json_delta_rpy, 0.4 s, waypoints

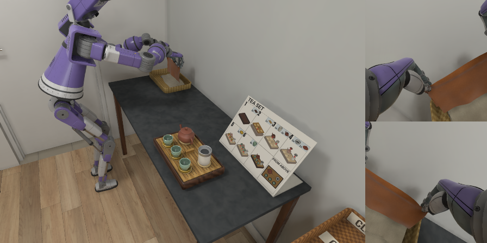R 683 -25 940, 27 0 -96, 96 1 27, 0, tips 15 44 125, 22 52 126, 3 49 125, -13 47 121. L 686 184 945, 37 0 -93, -93 -1 -37, 0, tips 16 -41 125, 22 -52 126, 3 -46 123, -12 -47 122. Base. Camera -65 -1518 1636, 38 72 -59, 89 -45 3

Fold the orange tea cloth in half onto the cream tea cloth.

{"right": {"position": {"x": 18.3, "y": -0.5, "z": 16.0}, "rotation": {"roll": 0.0, "pitch": -1.8, "yaw": 0.5}, "thumb": {"thumb_x": 6.2, "thumb_y": 42.1, "thumb_z": -25.8}, "index": {"index_x": -4.0, "index_y": -27.2, "index_z": -14.3}, "middle": {"middle_x": 2.9, "middle_y": -12.6, "middle_z": -7.0}, "ring": {"ring_x": 0.0, "ring_y": -0.2, "ring_z": -0.1}}, "left": {"position": {"x": 24.6, "y": 0.8, "z": 8.5}, "rotation": {"roll": 0.5, "pitch": -2.1, "yaw": 0.4}, "thumb": {"thumb_x": 5.9, "thumb_y": -42.7, "thumb_z": -25.8}, "index": {"index_x": -3.3, "index_y": 28.0, "index_z": -15.1}, "middle": {"middle_x": 2.1, "middle_y": 7.3, "middle_z": -4.8}, "ring": {"ring_x": 0.0, "ring_y": -0.3, "ring_z": 0.1}}, "base": {"forward": 0.1, "left": -0.1, "turn_left": 0.0}}
